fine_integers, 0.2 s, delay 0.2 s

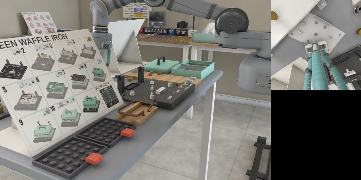R 725 109 40, 4 9 -100, 7 -99 -9, 40. Base. Camera 43 1014 355, 46 -83 -31, -88 -48 0
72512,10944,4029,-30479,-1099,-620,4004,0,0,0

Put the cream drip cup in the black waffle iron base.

72537,10857,5188,-30482,-1096,-646,2949,0,-17,0
